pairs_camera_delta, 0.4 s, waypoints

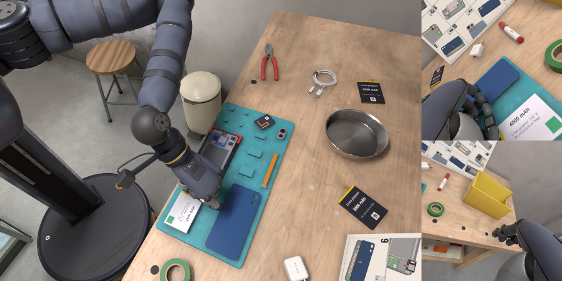R -349 106 358, 6 55 83, 66 60 -45, 96, tips 15 -12 123, 21 106 124, 4 106 125, -13 107 122, -28 104 102. L -19 137 614, 6 55 83, -83 -43 35, 9, tips 18 -30 107, 18 -63 108, 6 -44 64, -10 -42 58, -22 -41 52. Base. Camera 616, -6 -55 -83

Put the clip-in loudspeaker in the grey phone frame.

R: position x=+0 y=+0 z=+0 rotation rx=-0.1 ry=+0.0 rz=+0.0 | L: position x=+4 y=-28 z=+20 rotation rx=+1.9 ry=+18.0 rz=+27.5 grip=-9 thumb thumb_x=+0 thumb_y=-3 thumb_z=-2 index index_x=+1 index_y=+5 index_z=-2 middle middle_x=+0 middle_y=+0 middle_z=+0 ring ring_x=+0 ring_y=+0 ring_z=+0 little little_x=+1 little_y=+1 little_z=+0 | base forward=+1 left=+0 turn_left=+0.0
